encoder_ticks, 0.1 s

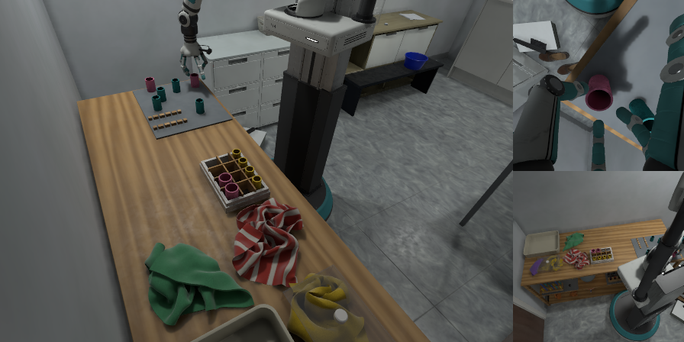R joints 70 61 94 0 25 -41, 240 -502 90, 0 0 -100, 87 -50 0, 55, tips 0 -35 146, 113 -37 129, 21 29 147, -21 29 147, -113 -37 129. Torso joints 867. Base. Camera 1054 738 769, -54 -50 -68, -71 70 5
2848,2740,3120,2048,2334,1586,55,0,-35,146,113,-37,129,21,29,147,-21,29,147,-113,-37,129,867,0,0,2048

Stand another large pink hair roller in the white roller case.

2848,2744,3117,2048,2333,1586,53,0,-34,147,113,-37,129,20,27,147,-20,27,147,-112,-36,129,867,0,0,2048
